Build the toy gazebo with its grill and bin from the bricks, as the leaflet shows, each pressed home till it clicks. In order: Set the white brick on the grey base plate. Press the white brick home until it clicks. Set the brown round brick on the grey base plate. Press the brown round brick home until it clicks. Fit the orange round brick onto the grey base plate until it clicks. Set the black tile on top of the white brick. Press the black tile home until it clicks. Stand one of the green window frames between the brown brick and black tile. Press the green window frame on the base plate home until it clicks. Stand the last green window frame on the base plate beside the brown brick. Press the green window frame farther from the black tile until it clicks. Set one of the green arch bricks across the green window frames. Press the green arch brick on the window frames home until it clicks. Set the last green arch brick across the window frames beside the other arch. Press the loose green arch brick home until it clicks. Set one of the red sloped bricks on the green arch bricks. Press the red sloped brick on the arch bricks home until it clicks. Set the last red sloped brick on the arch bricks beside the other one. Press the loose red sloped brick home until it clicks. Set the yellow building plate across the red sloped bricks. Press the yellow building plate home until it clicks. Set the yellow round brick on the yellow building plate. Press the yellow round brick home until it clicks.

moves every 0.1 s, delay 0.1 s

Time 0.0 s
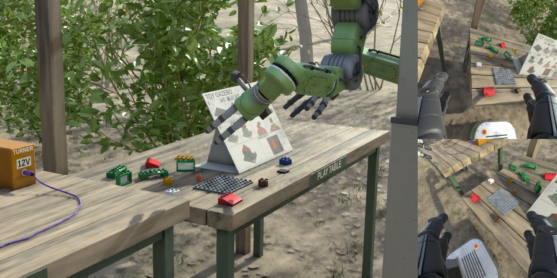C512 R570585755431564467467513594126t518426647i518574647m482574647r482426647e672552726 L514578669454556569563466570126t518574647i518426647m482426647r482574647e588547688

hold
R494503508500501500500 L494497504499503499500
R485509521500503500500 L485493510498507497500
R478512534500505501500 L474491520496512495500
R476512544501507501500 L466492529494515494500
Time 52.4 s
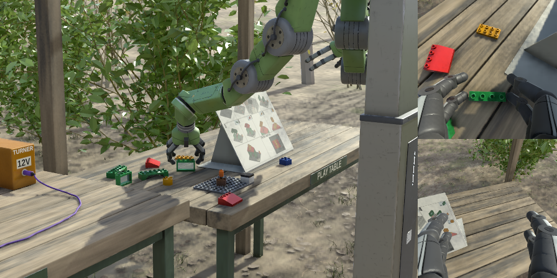C512 R609560886448558563576499564126t518426647i518574647m482574647r482426647e618556780 L478634797496582557600500507060t518538647i518462647m482459647r482541646e529553709

Li500501500m500501500r500499500
Lt500493498i500509498m500507499r500493499
L500497499t500488498i500517497m500516498r500484498
L503490494500502500500t500501500i500499500m500503500r500497500
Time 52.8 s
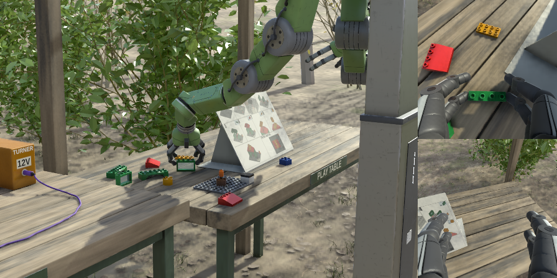C512 R609560886448558563576499564126t518426647i518574647m482574647r482426647e618556780 L478634797496582557600500507045t518531646i518470645m482462646r482538646e529553709

L507482487501505500500
L515482473501510500500
L522485462502514500500m500503500r500497500
L527490457502517500500i500499500
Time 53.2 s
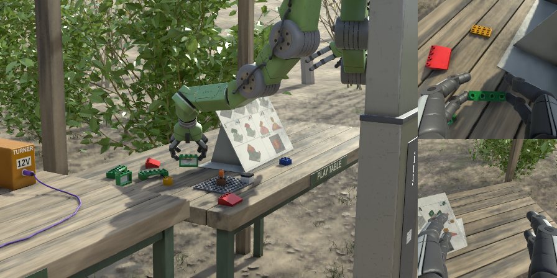C512 R609560886448558563576499565126t518426647i518574647m482574647r482426647e618556780 L484627787503581558600500495056t518536647i518464646m482462647r482538647e536557699

L529493457501518499500m500504500r500496500
L531496458500518499500
L533498459500518499500r500495500
L536499462499517500500m500505499
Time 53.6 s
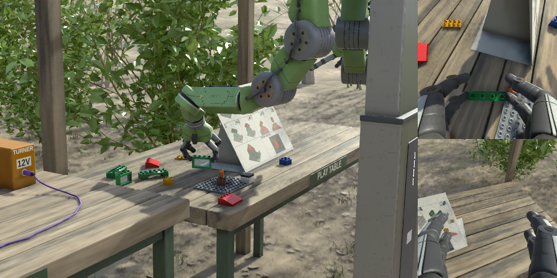C512 R609560886448558563576499565126t518426647i518574647m482574647r482426647e618556780 L497625770517581556595500470057t518536647i518464646m482462647r482538647e545559688

L538500465499517500500
L537504470499516500500r500495500
L533508476499513499500m500505499
L523512485499509499500m500506499r500494499
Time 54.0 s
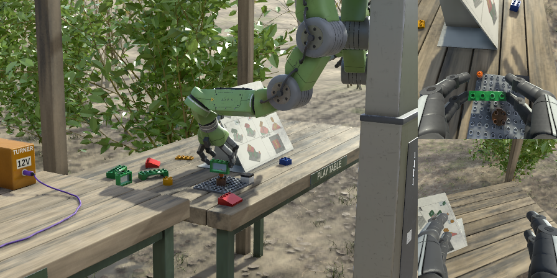C512 R609560886448558563576499564126t518426647i518574647m482574647r482426647e618556781 L512627758528582550587500451057t518536647i518464646m482462646r482538647e554560681

L513513492499505500500m500506500
L506509496r500493499
hold
Lm500507499r500493499
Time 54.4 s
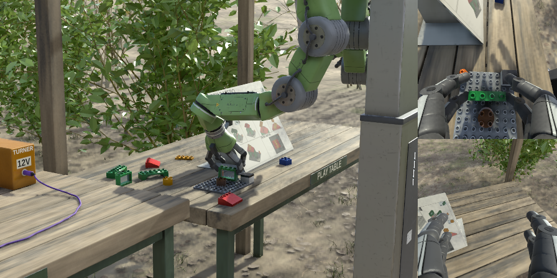C512 R609560886448558563576499564126t518426647i518574647m482574647r482426647e618556781 L515630756530582548585500447057t518536647i518464646m482462647r482538647e556561680

hold
Lr500492499
L500501499m500508499
L500502499500501500500
L500503499
L500503499
